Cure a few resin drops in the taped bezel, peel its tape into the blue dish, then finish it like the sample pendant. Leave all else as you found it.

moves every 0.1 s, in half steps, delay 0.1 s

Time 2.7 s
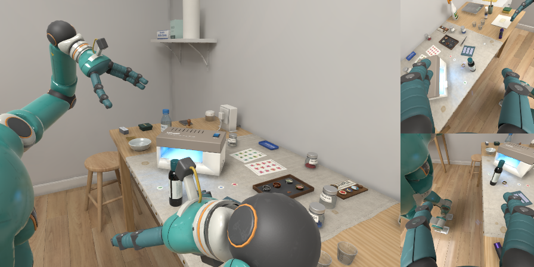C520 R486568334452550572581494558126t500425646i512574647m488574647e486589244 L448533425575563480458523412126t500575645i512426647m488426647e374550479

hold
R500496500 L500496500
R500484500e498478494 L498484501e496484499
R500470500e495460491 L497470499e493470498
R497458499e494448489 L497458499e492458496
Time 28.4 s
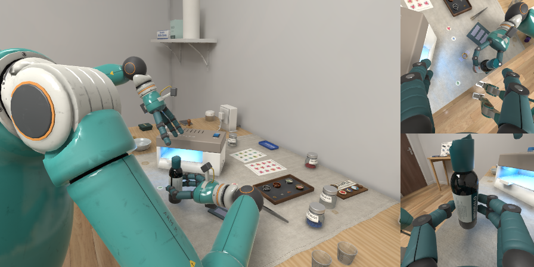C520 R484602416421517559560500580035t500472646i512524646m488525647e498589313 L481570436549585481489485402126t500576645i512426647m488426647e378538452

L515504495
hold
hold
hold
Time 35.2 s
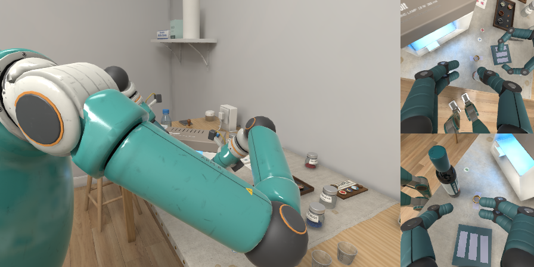C520 R503593417444575536551496586045t500466635i512527630m488527630e525565322 L472574434550584522562484423033t500528646i512478647m488478647e377543451

R496504518484496474500t500505495 L487520507499470498500t500496500i500498500m500498500
R492506520484496474500t500503498 L486524509500470500500i500497501m500497501e506524487
R490508520484496474500 L487526511500470500500
R488510519484496474500 L489528512500470500500
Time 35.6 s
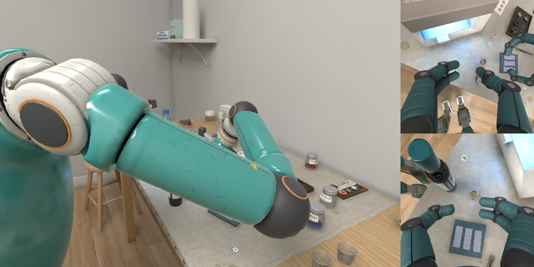C520 R503594421459588525547497588040t500470630i512527630m488527630e529559331 L469579436545583533577483439030t500525645i512477646m488477646e378547449

R488512519486496473500 L489530512499472498500
R488512521486496473500 L488530515499472498500e505506496
R488510521484496474500 L488532515500470500500e507492502
R490510520484496474500 L488530515500470500500e510486503
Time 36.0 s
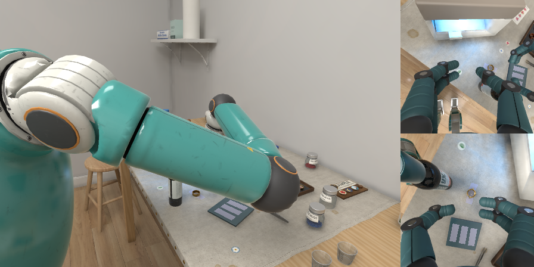C520 R500597425477596514544497590039t500471629i512527630m488527630e530557343 L467585439537583541588482457030t500525645i512477647m488477647e378550447

R490510519485496476500 L490530514499472498500e509486501
R489512517486496477500 L490530514499474498500e509484501
R490516514489498481500 L492526513500476500500e511484500
R493524511493498486500 L493522509500480500500e510494499
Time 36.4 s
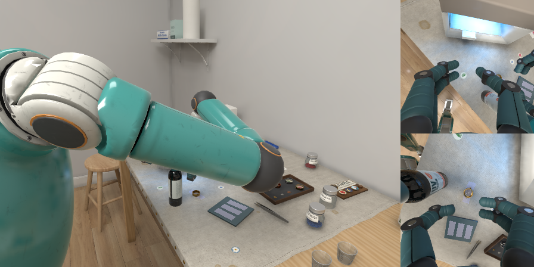C520 R499599429494600503542500591039t500471629i512527630m488527630e527556356 L464592442529583548595481476030t500525645i512477647m488477647e380547447

R496528508495498491500 L494516506500484500500e508498497
R499530503 L496512506500488500500e506494498
R500524500 L498508505500490500500e506488500
R499518498 L499506503e505488502
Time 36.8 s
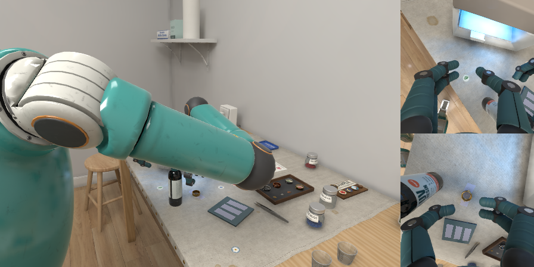C520 R498605430500600500541500591039t500471629i512527630m488527630e525557361 L463595444523583551597481487030t500525645i512477647m488477647e382546447

L500504500e503492503
hold
hold
hold
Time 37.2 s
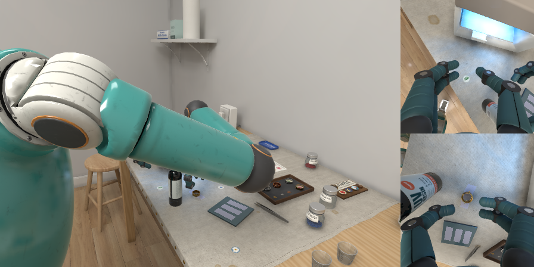C520 R498607430500600500541500591039t500471629i512527630m488527630e524559360 L463596444522583551597481488030t500525645i512477647m488477647e383544447

hold
R500510500 L497500510
R500522500 L497500522
R500534500500502500500 L495500540500504500500
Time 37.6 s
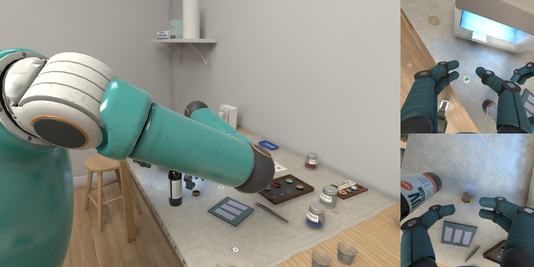C520 R498608430500600500541500591039t500471629i512527630m488527630e524559360 L463595445522583551597481488030t500525645i512477647m488477647e383544448

R500540500 L496500554
R500536500 L503502563
R499528498 L512508559500496500500
R500520500 L523512553500492500500
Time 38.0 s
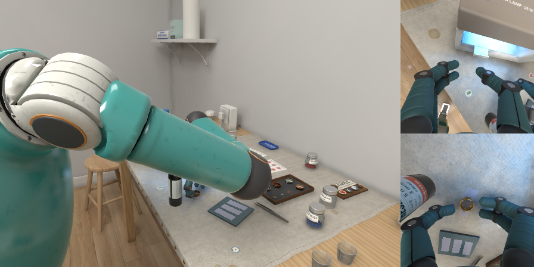C520 R498616430500600500542500591039t500471629i512527630m488527630e523562359 L463596457523583551597481487030t500525645i512477647m488477647e378542450

R500516500 L530516544500488500500
L527520535500488500500
R500504500500502500500 L519522525500492500500
L511520513
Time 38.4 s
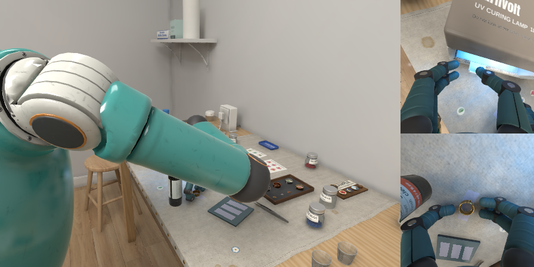C520 R498618430500600500542500591039t500471629i512527630m488527630e522563359 L468600466519583552598481495030t500525645i512477647m488477647e383542448

L503516503501498497500
Ri500501501 L500510500
Rm500501501 L500504500500500500500
hold
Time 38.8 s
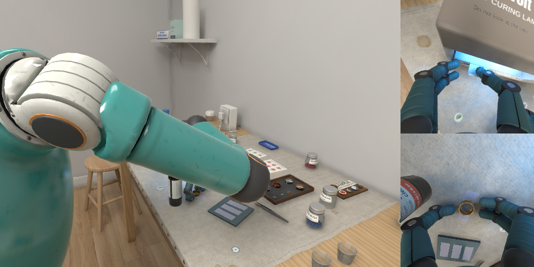C520 R498618430500600500543500591039t500471629i512527630m488527630e522563359 L469603467519583553598480496030t500525645i512477647m488477647e385544446

Rt500501500
hold
hold
R499498498i500502502m500501502
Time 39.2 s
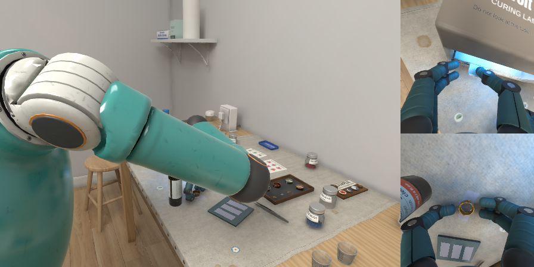C520 R498618430500600500543500590038t500472629i512527630m488527630e522563359 L469603467518583553598481496030t500525645i512477647m488477647e385544446

R499492498
hold
Ri500500499m500500499
Rt500499500i500499499m500499499
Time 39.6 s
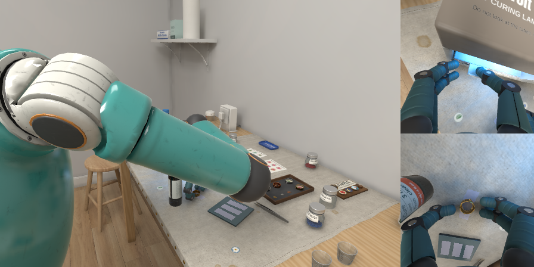C520 R498617430500600500543500590040t500472629i512529632m488528632e522563359 L469603467518583553598481496030t500525645i512477647m488477647e385544446

hold
Rt500504500i500495499m500495499
Rt500512501i500488500m500488500
Rt500511500i500488500m500488500
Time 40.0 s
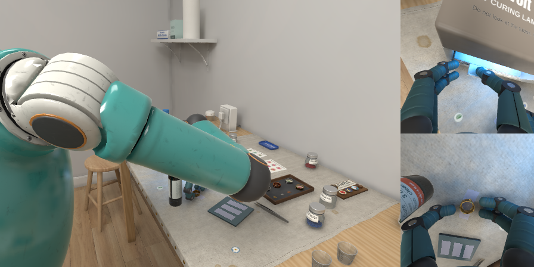C520 R498617430500600500543500590035t500473629i512526631m488526631e522563359 L469603467518583553598481496030t500525645i512477647m488477647e385544446

Rt500509500i500489500m500489500
Rt500506500i500495500m500495500
Rt500494499i500500499m500499499
Rt500496498i500498498m500497498
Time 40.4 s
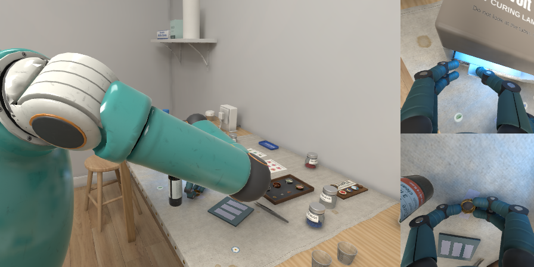C520 R498617430500600500543500590018t500482631i512517632m488517632e522563359 L469603467518583553598481496030t500525645i512477647m488477647e385544446

Rt500499497i500496497m500496497
Rt500505498i500494498m500493498
hold
Ri500495499
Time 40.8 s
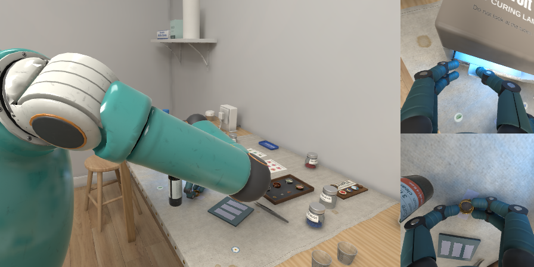C520 R498617430500600500543500590019t500479629i512515630m488515630e522563359 L469603467518583553598481496030t500525645i512477647m488477647e385544446

hold
hold
hold
hold
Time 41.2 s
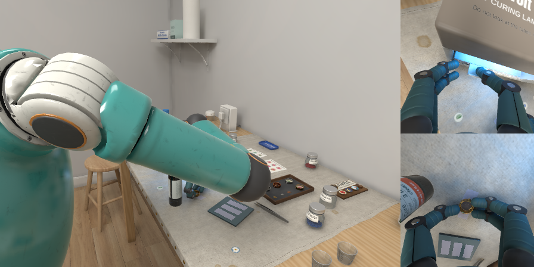C520 R498617430500600500543500590018t500479629i512514631m488514631e522563359 L469603467518583553598481496030t500525645i512477647m488477647e385544446

hold
Rm500494497
hold
hold
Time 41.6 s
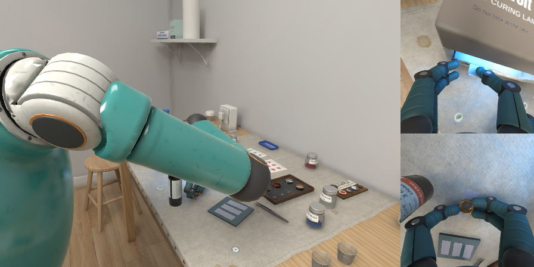C520 R498617430500600500543500591018t500479629i512514631m488514631e522563359 L469603467518583553598481496030t500525645i512477647m488477647e385544446

hold
R503494501
R506486500 L499500498
R513472502502504499500m500496498 L497500492
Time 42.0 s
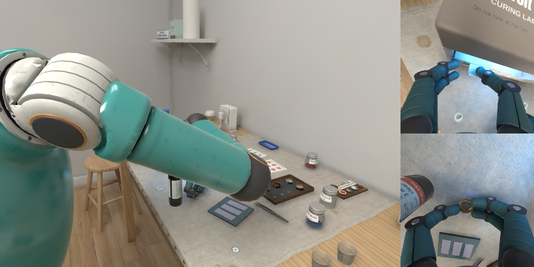C520 R498616430500600500543500591018t500479629i512514631m488514631e523562359 L469603467518583553598481496030t500525645i512477647m488477647e385544446

R520460503500508500500 L497500484
R526454508500518500500 L493500468
R529454511500526500500t500503498i500497498 L489500457t500499500
R532450512500534500500e512472509 L488500453
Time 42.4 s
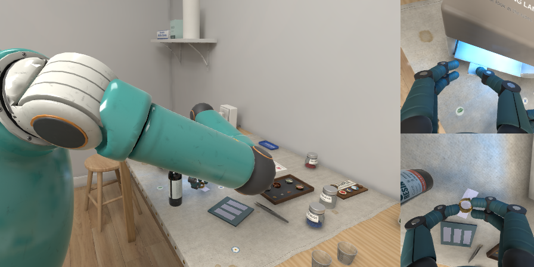C520 R503608431500600500551500586018t500479630i512514631m488513631e524559359 L468602462519583553598481496030t500525645i512477647m488477647e384545446

R529444515500540500500e516458516 L488500453
R505452526500542500500t500504498m500498499e506462530 L487500452
R477466536500544500500e494470544 L487502452
R450476545500544500500e482482557 L488502453
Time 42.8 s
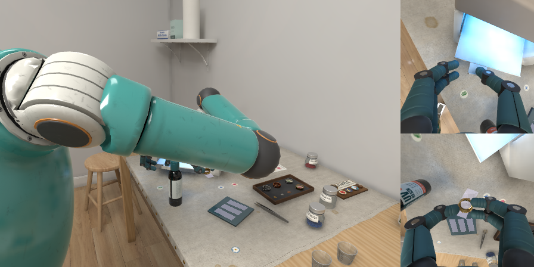C520 R506597435500600500574500568018t500478630i512513630m488513631e527552363 L465602452519583553598481496030t500524645i512477647m488477647e384546446

R436484548499542498500e476482564 L488502455
R433488549500540500500e469488564 L492500465
R436488548500538500500e468486560 L494498477e506492500
R438498541500532500500e468488554 L496500489
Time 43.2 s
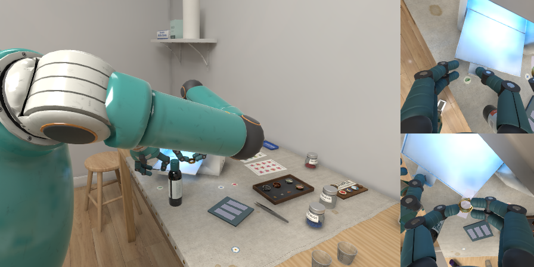C520 R493594445500600500591500542018t500478630i512513630m488513631e522548375 L463603443519583553598481496030t500524645i512477647m488477647e385548445

R443508537502524499500e467498544
R451522528501514502500e469510532 L501494502
R460530520501506502500 L500488500e504480505
R474526511 L497484486
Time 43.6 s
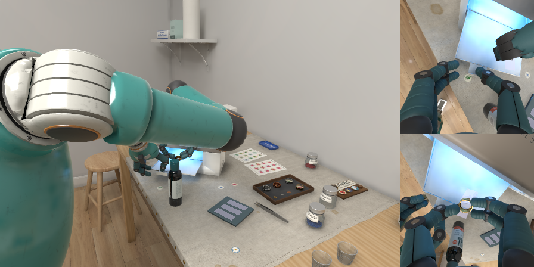C520 R481597453500600500596500528018t500478630i512513630m488513631e514549386 L463601443518583553598481496030t500524645i512477647m488477647e386545445

R486516507 L494488472
R494510502 L492506467e509494497
L493520473e512490498
L497524484e509494497
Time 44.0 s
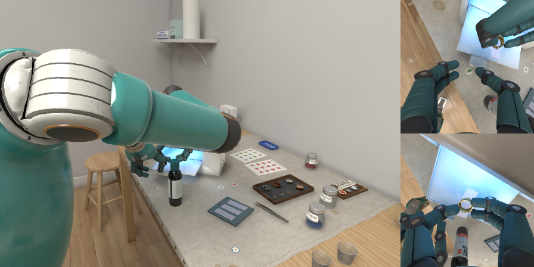C520 R479600454500600500596500528018t500478630i512513630m488513631e512550387 L462601437519583553598481496029t500524645i512477647m488477647e387544445

L497520492
L499510498
hold
hold
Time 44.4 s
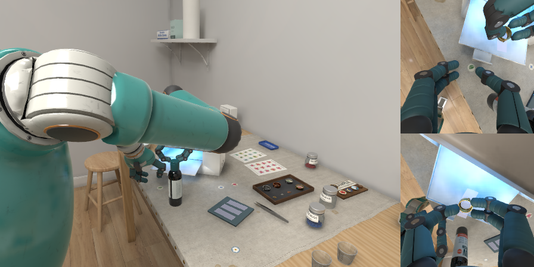C520 R479600454499600500596500528018t500479630i512513630m488513631e512550387 L461605436519583553598481496029t500524645i512477647m488477647e388543444

hold
hold
R501508502
R499516504
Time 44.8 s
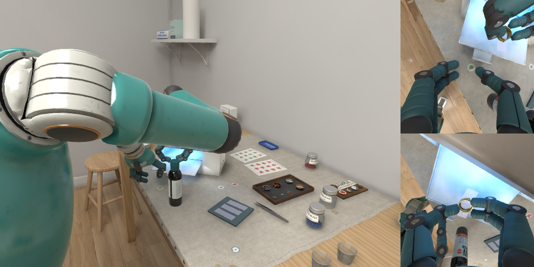C520 R479600454499600500596500528018t500479630i512513630m488513631e512550387 L461604436518583553598481496029t500524645i512477647m488477647e388543444

R499522504
R501520504
R501516502
R501512502
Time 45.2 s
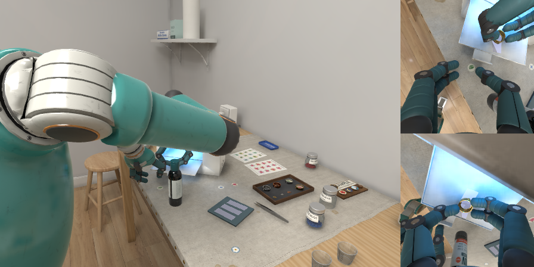C520 R479604455499600500596500528018t500479630i512513630m488513631e511551387 L461604436518583553598481496029t500524645i512477647m488477647e388543444

hold
hold
R499504498t500504498i500496499m500497498
Rt500505498m500496498
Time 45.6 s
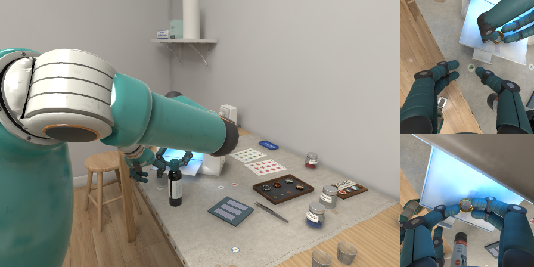C520 R479605455499600500596500528018t500479629i512514630m488514631e511552387 L461604436518583553598481496029t500524645i512477647m488477647e388543444

hold
Ri500495498
hold
hold
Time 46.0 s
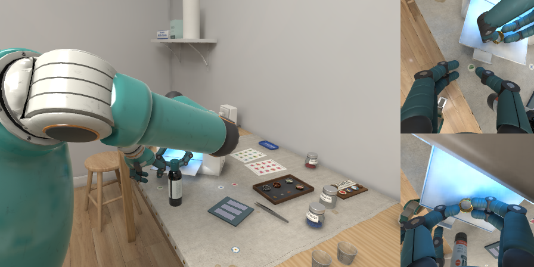C520 R479605455499600500596500528018t500479629i512514631m488514631e511552387 L461605436518583553598481496029t500524645i512477647m488477647e388543444

hold
R500502500t500502499i500498499m500498499
R500500500t500501500i500499500m500499500
R500500500499500498500t500498500i500502500m500502500
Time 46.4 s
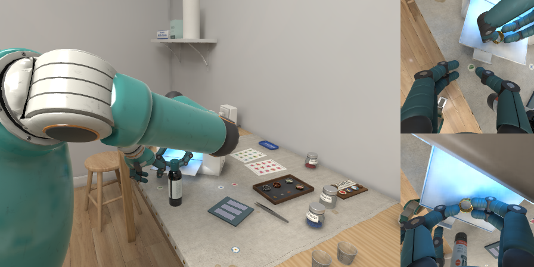C520 R479605455499600500596500528018t500479629i512514631m488514631e511552387 L461605436518583553598481496029t500524645i512477647m488477647e388543444

Rt500497500i500503500m500503500
Rt500495500i500505500m500505500
Rt500491501i500511500m500512500
Rt500494501i500511500m500511500
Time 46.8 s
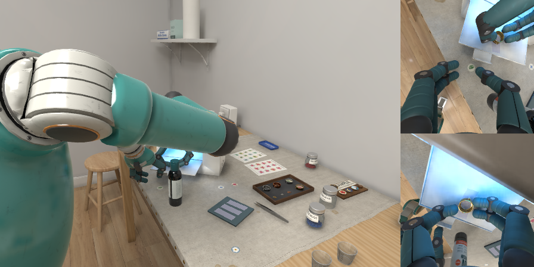C520 R479605455500600500596500528025t500475629i512517631m488517631e511552387 L461604436518583553598481496029t500524645i512477647m488477647e388543444

Rt500497501
hold
Rt500501500
hold
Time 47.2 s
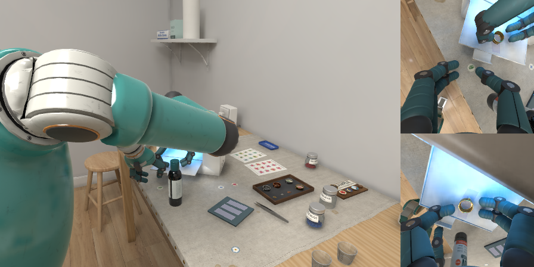C520 R479605455500600500596500528039t500471630i512527631m488527631e511552387 L461604436518583553598481496029t500524645i512477647m488477647e388543444

hold
hold
R500490500
R502478499
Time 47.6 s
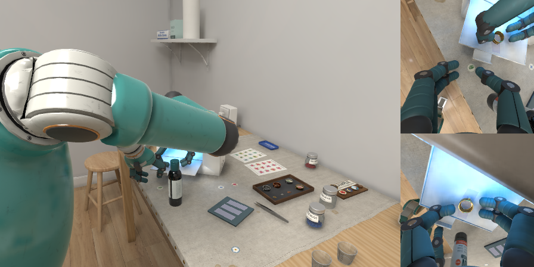C520 R479605455500600500596500528039t500471630i512527631m488527631e511552387 L461604436518583553598481496029t500524645i512477647m488477647e388543444

R506462498
R516452492
R541454479
R568462465
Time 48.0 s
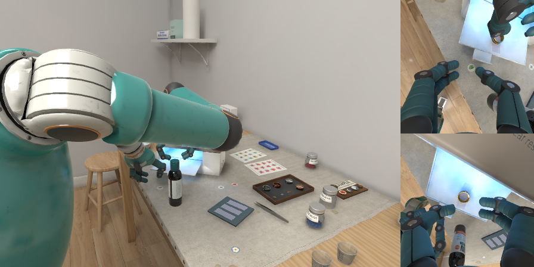C520 R481596454500600500596500528039t500471630i512527631m488527631e513549387 L461604436519583553598481496029t500524645i512477647m488477647e388543444

R584468456 L502500506
R585470457 L503500514
R576474463 L505500521
R563478469 L507500525
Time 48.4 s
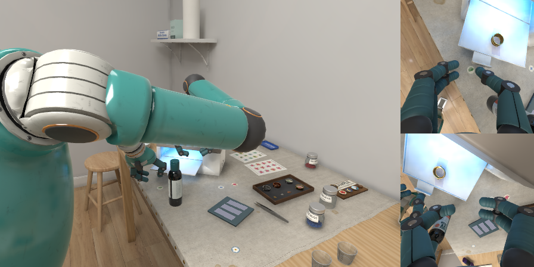C520 R499589445500600501596500528039t500471630i512527631m488527631e523544377 L462604438518583553598481496029t500524645i512477647m488477647e388543445

R544486476 L509500531
R527492486 L510500539t500501500
R511496494 L511500543
L510500545
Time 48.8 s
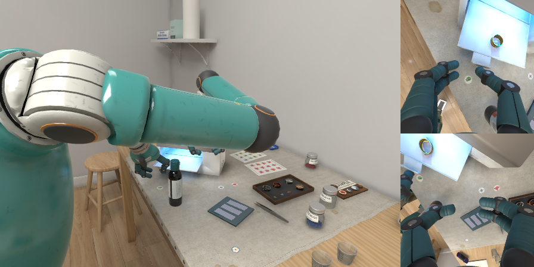C520 R507586440500600500596500528039t500471630i512527631m488527631e527542370 L463604445518583553598481496029t500524645i512477647m488477647e387542446

R500500500 L511500543
L511500543
L510500541
L510500539
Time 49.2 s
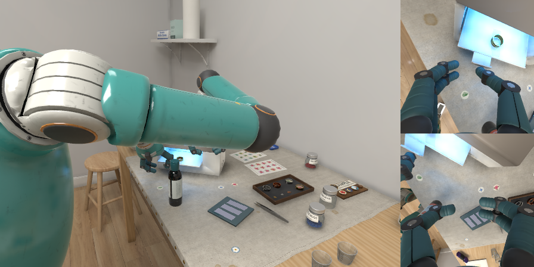C520 R507586440500600500596500528039t500471630i512527631m488527631e528541370 L466605454518583553598481496030t500524645i512477647m488477647e386541447

L509500533
L507500525t500500501
L504500518
L503500514
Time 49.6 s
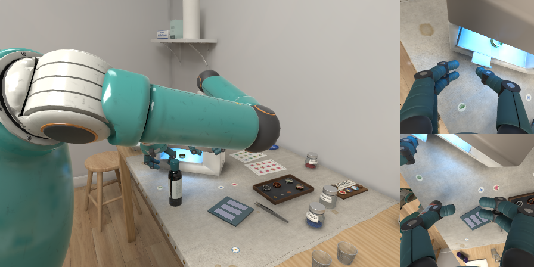C520 R507586440500600500596500528039t500471630i512527631m488527631e528541370 L467605460518583553598481496030t500524646i512477647m488477647e386540447

L503500509
L500500506
L497494499t500501500
L496488489t500502500
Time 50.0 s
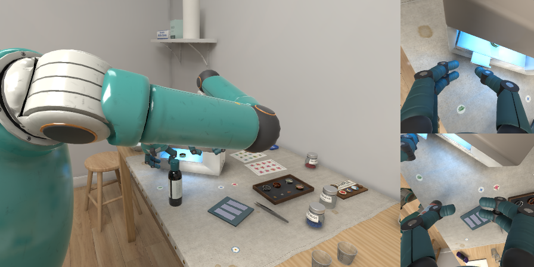C520 R507586440500600500596500528039t500471630i512527631m488527631e528541370 L468604461519583552598481496029t500523646i512477647m488477647e386540447

L495476480
L494468477
L495468480t500499500
L497476486t500499500
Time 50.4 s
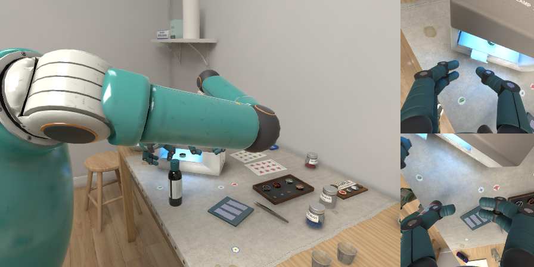C520 R507586440500600500596500528039t500471630i512527631m488527631e528541370 L467599458519583553598481496030t500525646i512477647m488477647e385537448

L498488494
L499496498
hold
hold
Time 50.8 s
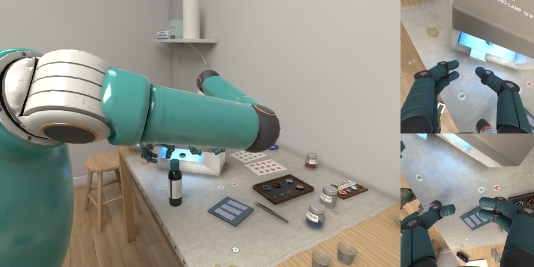C520 R507586440500600500596500528039t500471630i512527631m488527631e528541370 L466596456518583553598481496029t500524646i512477647m488477647e385536449

hold
hold
hold
hold
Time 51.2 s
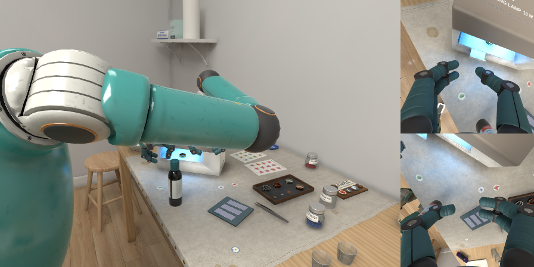C520 R507586440500600500596500528039t500471630i512527631m488527631e528541370 L466596456519583553598481496029t500524646i512477647m488477647e385536449

hold
hold
hold
hold
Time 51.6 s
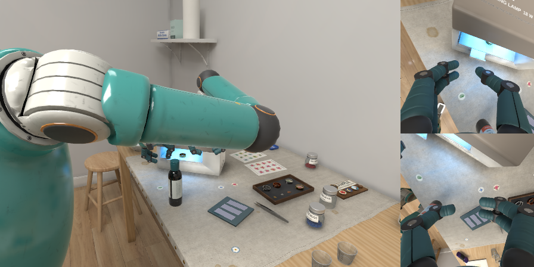C520 R507586440500600500596500528039t500471630i512527631m488527631e528541370 L466596456518583553598481496029t500524646i512477647m488477647e385536449

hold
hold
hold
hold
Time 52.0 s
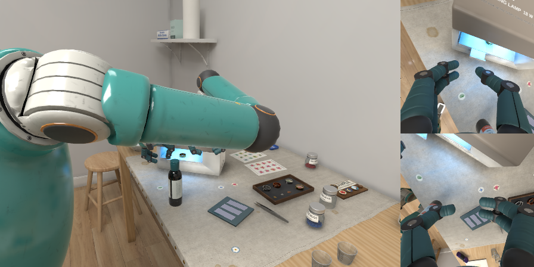C520 R507586440500600500596500528039t500471630i512527631m488527631e528541370 L466596456519583553598481496029t500524646i512477647m488477647e385536449

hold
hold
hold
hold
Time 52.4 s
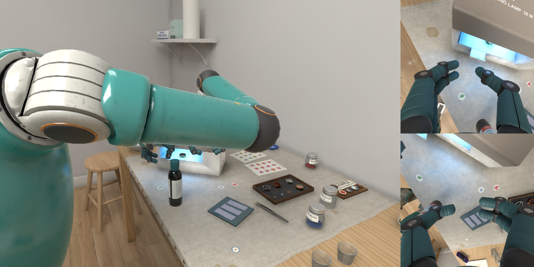C520 R507586440500600500596500528039t500471630i512527631m488527631e528541370 L466596456519583553598481496029t500524646i512477647m488477647e385536449

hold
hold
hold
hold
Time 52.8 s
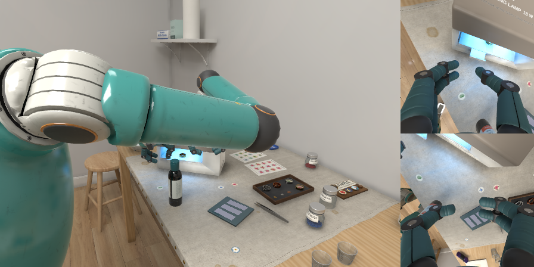C520 R507586440500600500596500528039t500471630i512527631m488527631e528541370 L466596456519583553598481496029t500524646i512477647m488477647e385536449

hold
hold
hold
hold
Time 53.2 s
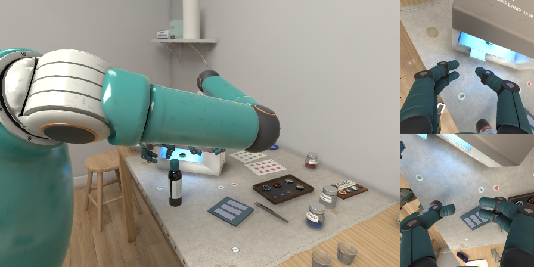C520 R507586440500600500596500528039t500471630i512527631m488527631e528541370 L466596456519583553598481496029t500524646i512477647m488477647e385536449

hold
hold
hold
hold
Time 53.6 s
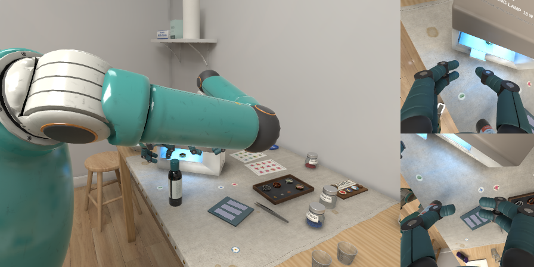C520 R507586440500600500596500528039t500471630i512527631m488527631e528541370 L466596456519583553598481496029t500524646i512477647m488477647e385536449

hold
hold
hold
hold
